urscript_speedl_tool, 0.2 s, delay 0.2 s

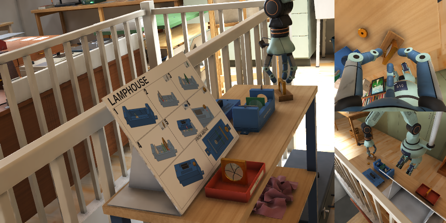R 351 449 1502, 0 100 -1, 100 0 5, 40, tips 0 -28 147, 24 14 147, -24 14 146. Base. Camera 521, -4 33 94, 99 13 0

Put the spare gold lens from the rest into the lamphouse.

speedl(in_tool([0.000, 0.000, 0.000, 0.00, 0.00, 0.00]), a=5)
rq_move(194)
set_thumb([0.000, 0.021, 0.000])
set_index([-0.020, -0.014, 0.000])
set_middle([0.022, -0.009, 0.003])
set_base([0.000, 0.000, 0.00])
